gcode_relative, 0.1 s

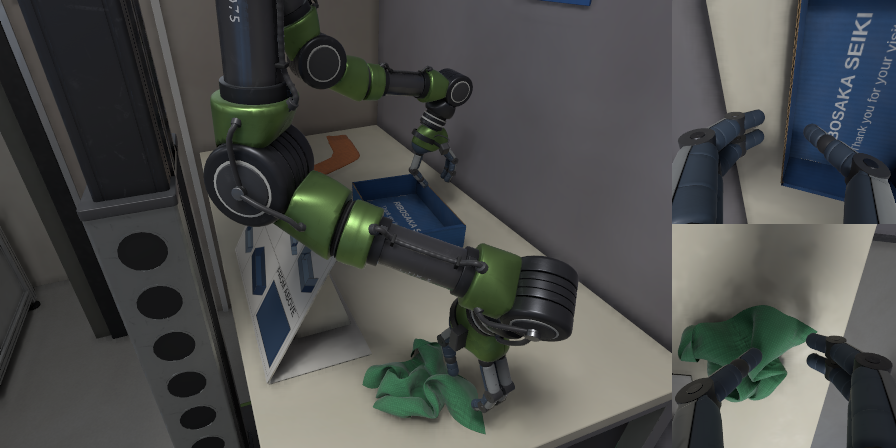R 298 -310 64, 0 1 -100, 21 -98 0, 45, tips 0 -32 145, 12 31 147, -12 31 146. L 538 247 106, 21 -3 -98, -97 8 -21, 40, tips 0 29 145, 12 -28 146, -12 -28 147. Base. Camera 0 -667 625, 23 81 -53, 95 -30 -4

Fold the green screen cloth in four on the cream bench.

T1 G91 G1 X0.7 Y0.0 Z-2.3 A0.0 B0.0 C0.0 S40.9
T1 M100 (thumb) 0.0 3.7 0.1
T1 M100 (index) 0.0 -3.9 -0.2
T1 M100 (middle) 0.0 -2.4 0.0
T2 G91 G1 X0.0 Y0.0 Z0.0 A0.0 B0.0 C0.0 S40.3
